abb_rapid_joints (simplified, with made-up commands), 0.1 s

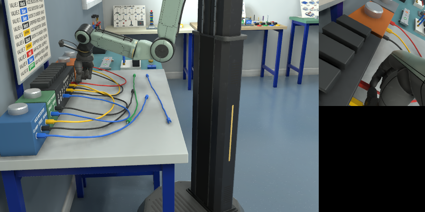R joints 34 4 102 -22 -93 81, 441 -317 900, 26 13 -96, -40 -89 -23, 0, tips 22 46 129, 25 66 132, 8 53 86, -13 49 76. Torso joints 768. Base. Camera 802 1236 1357, -42 -84 -35, -89 46 -1
MoveAbsJ [34.3,4.5,102.3,-22.3,-93.1,80.8], v10, fine, tool0;
g_MoveTo 0.0;
Set_thumb [22.2,45.5,128.6];
Set_index [24.7,65.6,131.7];
Set_middle [7.8,52.5,86.0];
Set_ring [-13.3,48.5,76.2];
Set_torso [768.5];
Set_base [0.0,0.0,0.0];

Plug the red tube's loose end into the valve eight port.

MoveAbsJ [34.5,6.5,100.4,-22.1,-92.2,80.5], v150, fine, tool0;
g_MoveTo 0.4;
Set_thumb [23.0,48.1,127.3];
Set_index [26.1,60.0,128.8];
Set_middle [7.7,52.4,86.5];
Set_ring [-13.3,48.5,76.8];
Set_base [0.1,0.0,0.0];
